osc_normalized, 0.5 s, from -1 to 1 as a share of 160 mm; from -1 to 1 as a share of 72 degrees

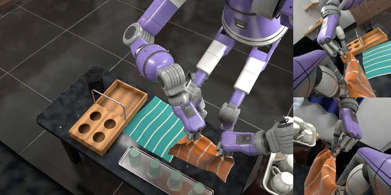R 496 93 685, 7 16 -98, 36 92 18, 0, tips 13 31 124, 18 44 123, 7 45 63, -10 43 56. L 485 195 684, 7 -16 -98, -37 91 -18, 0, tips 14 -38 125, 16 -53 126, 6 -45 63, -10 -43 56. Base. Camera 958 252 1485, -49 -38 -79, -61 79 0

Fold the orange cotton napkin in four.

[0.012, 0.001, 0.046, 0.001, -0.001, -0.005, 1.00, 0.000, 0.000, 0.000, 0.000, 0.000, 0.000, 0.000, 0.000, 0.000, 0.000, 0.000, 0.000, 0.012, 0.000, 0.047, 0.000, 0.000, 0.000, 1.00, 0.000, 0.000, 0.000, 0.000, 0.000, 0.000, 0.000, 0.000, 0.000, 0.000, 0.000, 0.000, 0.000, 0.000, 0.000]
